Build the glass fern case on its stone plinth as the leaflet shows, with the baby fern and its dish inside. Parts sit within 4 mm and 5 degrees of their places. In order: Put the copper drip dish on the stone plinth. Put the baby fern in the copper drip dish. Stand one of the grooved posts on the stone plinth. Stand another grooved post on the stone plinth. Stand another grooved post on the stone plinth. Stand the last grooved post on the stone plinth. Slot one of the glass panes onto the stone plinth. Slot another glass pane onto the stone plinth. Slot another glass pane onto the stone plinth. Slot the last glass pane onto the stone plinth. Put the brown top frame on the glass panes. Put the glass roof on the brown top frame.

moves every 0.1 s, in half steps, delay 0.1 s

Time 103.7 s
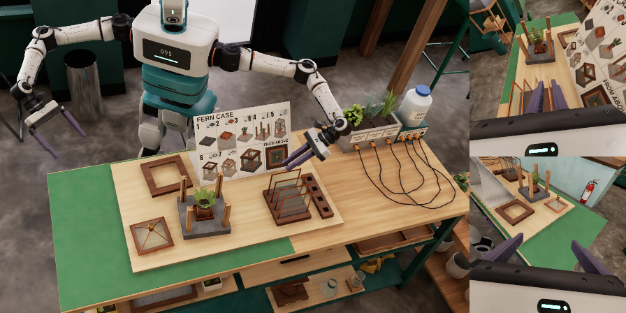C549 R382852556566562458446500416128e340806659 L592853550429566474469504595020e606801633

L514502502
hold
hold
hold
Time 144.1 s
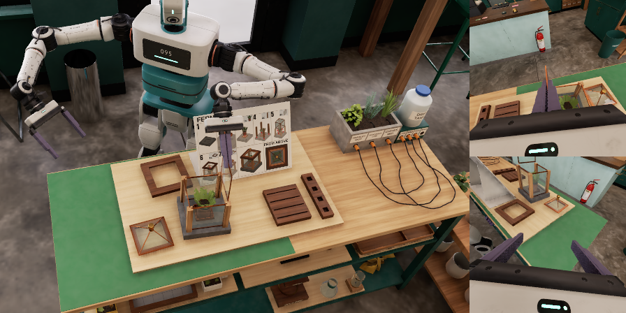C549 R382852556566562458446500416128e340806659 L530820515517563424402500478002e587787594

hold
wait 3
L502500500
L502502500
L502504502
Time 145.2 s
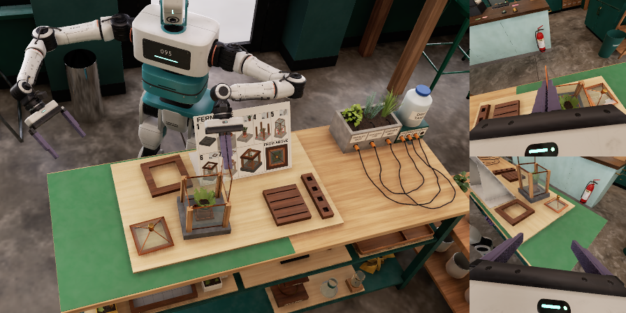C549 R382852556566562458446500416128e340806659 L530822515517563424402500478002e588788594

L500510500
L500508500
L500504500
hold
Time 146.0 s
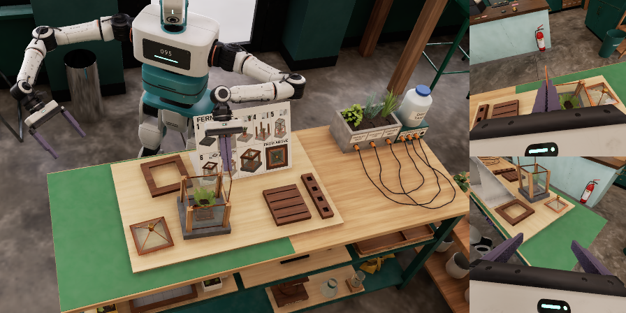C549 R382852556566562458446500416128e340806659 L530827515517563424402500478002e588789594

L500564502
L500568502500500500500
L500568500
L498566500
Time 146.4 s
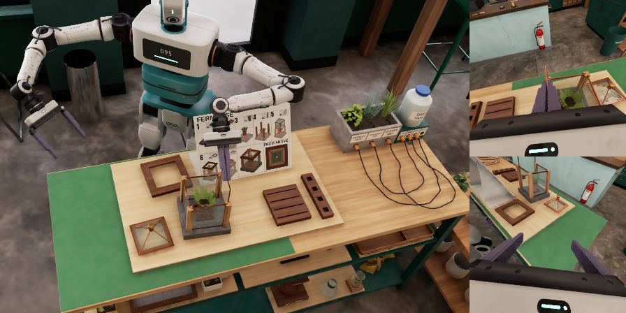C549 R382852556566562458446500416128e340806659 L530841515517563424403500478002e588793594

L500564502
L500554502
L500540500
L500528500e495500495
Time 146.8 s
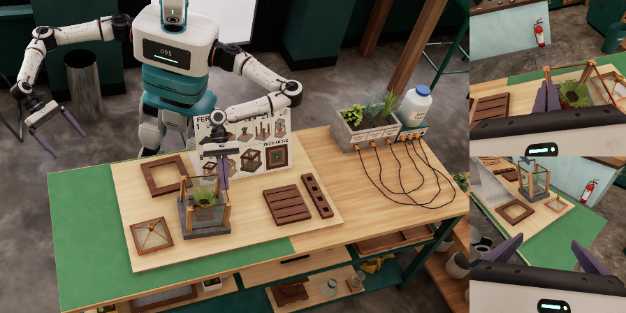C549 R382852556566562458446500416128e340806659 L530854515517562424402500478002e587797592

L500516500
L500506500
hold
hold
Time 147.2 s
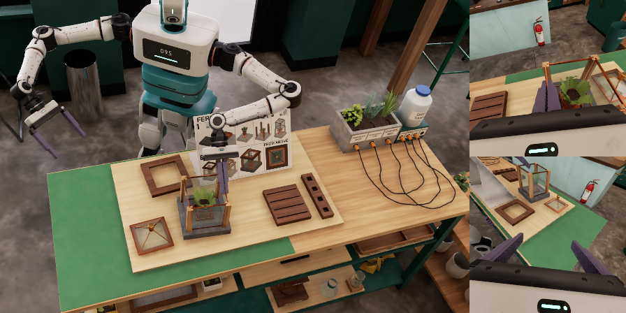C549 R382852556566562458446500416128e340806659 L530857515517563424402500478002e587797592

L500504502500500500515
hold
hold
hold
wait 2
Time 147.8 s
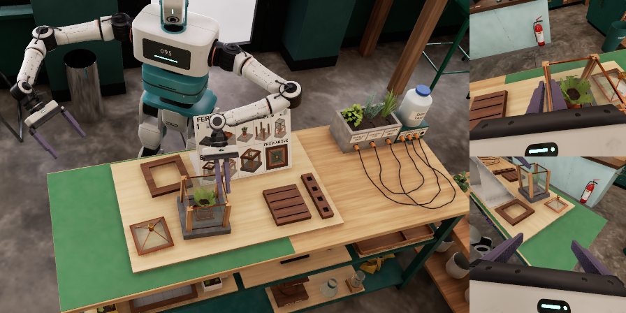C549 R382852556566562458446500416128e340806659 L530858515517563424402500478017e587797592

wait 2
L498472514
L493444527
L487422538
L480418543500500500535
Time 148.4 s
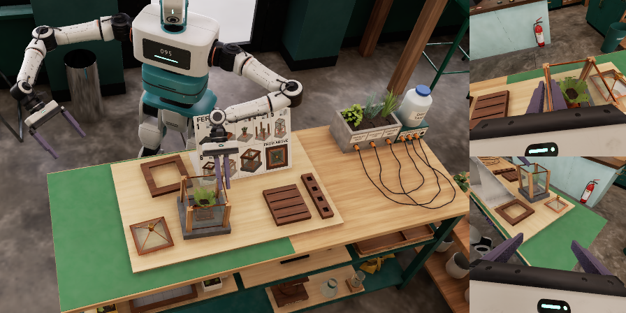C549 R382852556566562458446500416128e340806659 L529850519517563424402500478017e588795594

L455432535
L429454524500498498500e443462445
L410480517
L400498515500496500500
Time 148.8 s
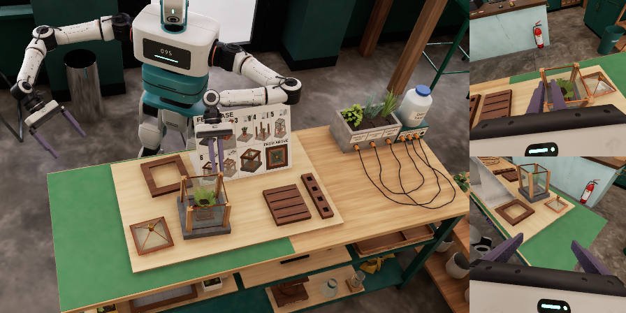C549 R382852556566562458446500416128e340806659 L517837526518562424403500478028e577788584

L399512523
L401516529502496500500e390488444
L404520536502496500500e381470459
L407524545500496500500e377454472
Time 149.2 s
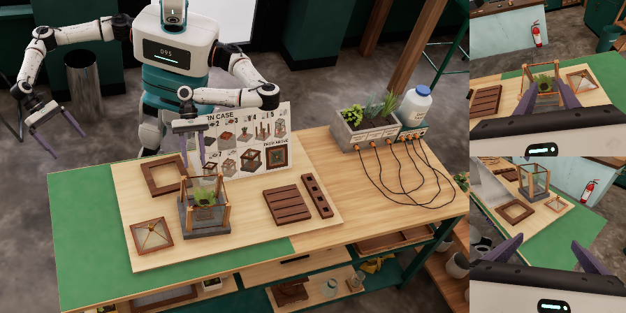C549 R382852556566562458446500416128e340806659 L496839532520563425403500475052e552784572

L412526552500494500500e373450486
L415526554502494500500e368450501
L419530559502494502500e372454514
L422534563502494502500e374464525
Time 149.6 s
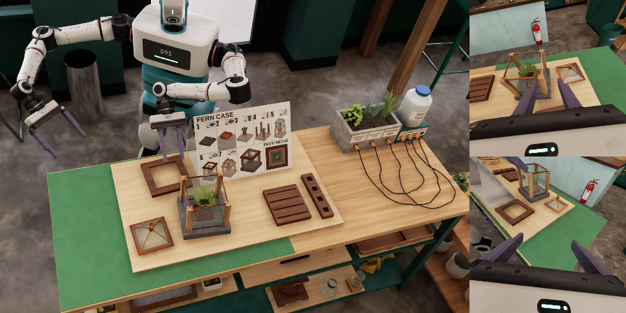C549 R382852556566562458446500416128e340806659 L477845542523563426405500470052e524774571

L427536566502494500500e384492524
L429536569502494500500e389506529
L433542568502494500500e396512535
L438548564502494500500e407526534
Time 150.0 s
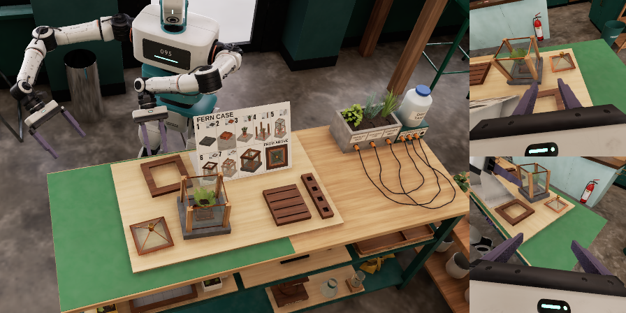C549 R382852556566562458446500416128e340806659 L461853557527563428406500465052e498774578

L454568543502494502500
L471588517502494502500e454574506
L489596492e479580494
L502590476e493562493
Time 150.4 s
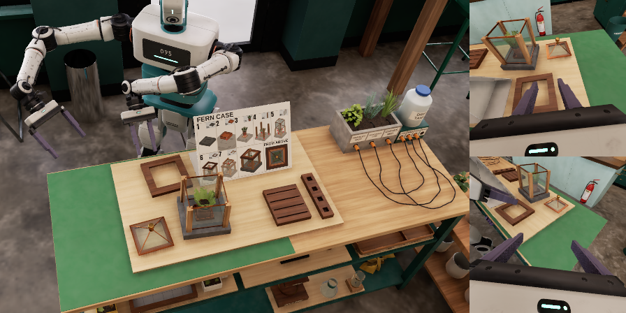C549 R382852556566562458446500416128e340806659 L452869564531564430408500460052e487788580

L506570475
L505548481
L504526489
L503512492
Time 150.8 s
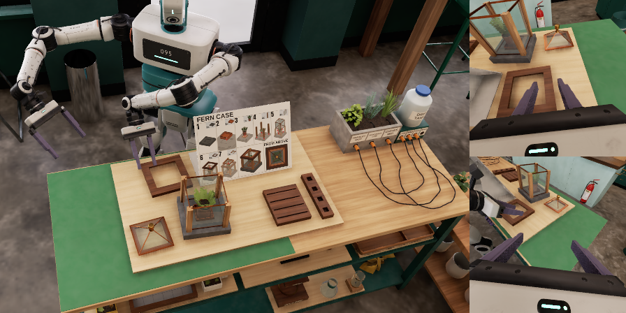C549 R382852556566562458446500416128e340806659 L453882559530564429408500461052e487795580

hold
Le509510494
L500500500e514518490
Le509516494
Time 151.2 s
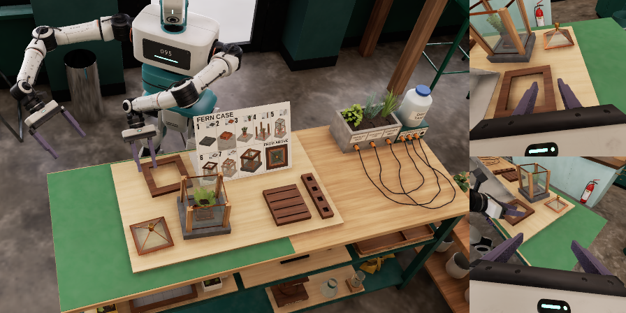C549 R382852556566562458446500416128e340806659 L453883559530564430408500461052e488797579

hold
hold
hold
L503514492
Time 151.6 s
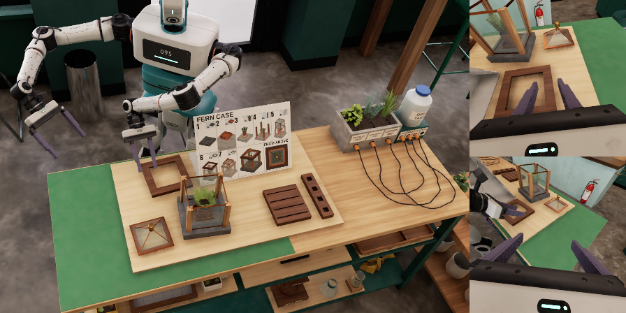C549 R382852556566562458446500416128e340806659 L454883559530564430408500461052e489798578

L507528485
L509536481
L507536481e509534495
L507532483e520540491
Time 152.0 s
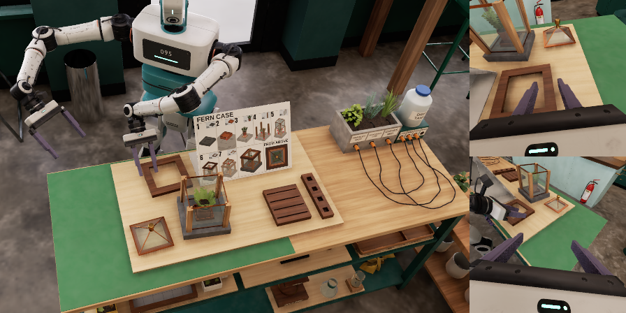C549 R382852556566562458446500416128e340806659 L455889556530564429408500461052e490803578

L506526487e511532496
L503516492500500500500e504512499
Le500502500
hold
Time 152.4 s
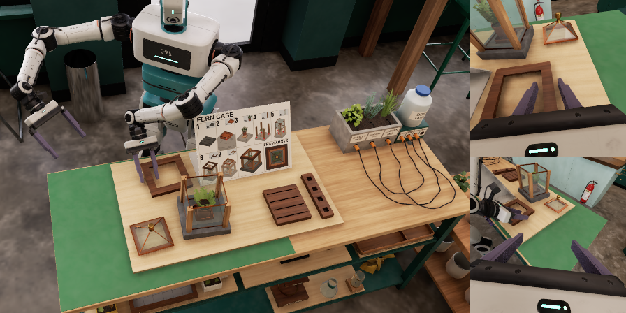C549 R382852556566562458446500416128e340806659 L456894553530564430408500461052e492807577

hold
L500500500500500500460
L500500500500500500460
L500500500500500500460
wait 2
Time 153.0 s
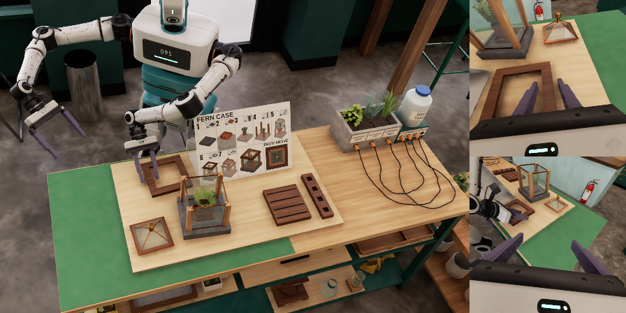C549 R382852556566562458446500416128e340806659 L456894553530564430408500461031e492807577

L500500500500500500469
hold
hold
hold
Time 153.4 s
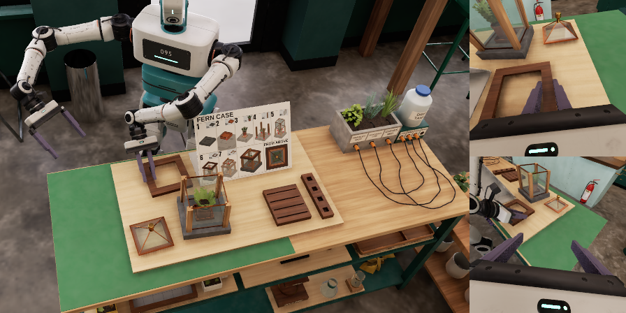C549 R382852556566562458446500416128e340806659 L456894553530564430408500461028e492807577

hold
hold
L500468500
L498436500
L492412501
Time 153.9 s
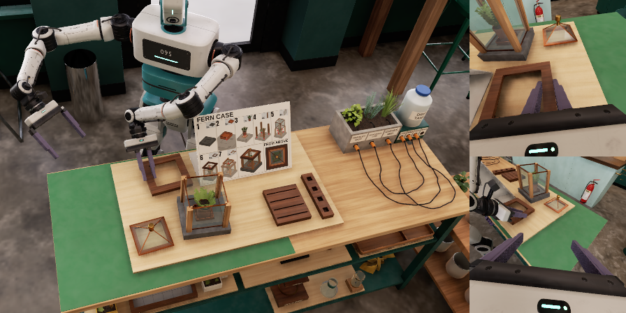C549 R382852556566562458446500416128e340806659 L456887553530565430408500461028e493802576

L488400500
L486394498
L487394494
L492394486500502498500e510414510
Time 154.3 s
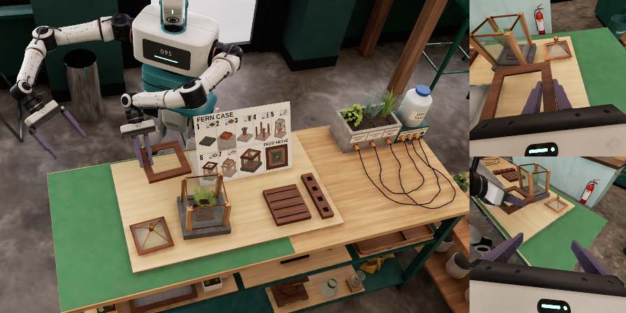C549 R382852556566562458446500416128e340806659 L453865553530565430408500461028e496789575

L500396478500504498500e523420506
L516406464498506500500
L535420449498506500500
L552440434500508500500
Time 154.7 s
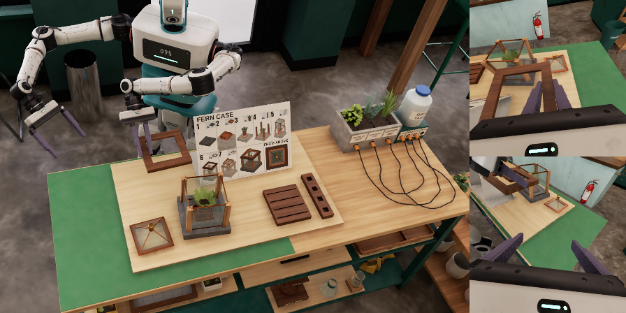C549 R382852556566562458446500416128e340806659 L456845545527564428406500465028e505774575

L561460428500508500500
L568472425498508500500
L572478425498508498500
L576486426500508498500
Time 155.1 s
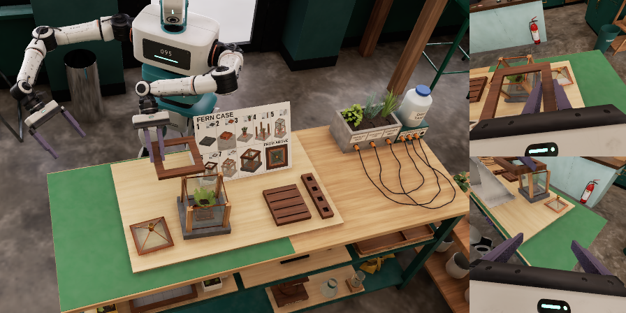C549 R382852556566562458446500416128e340806659 L471837529522564426404500471028e526770572

L578492428500508500500
L579498431500506500500e590502510
L577506434500506500500e581506512
L567524445
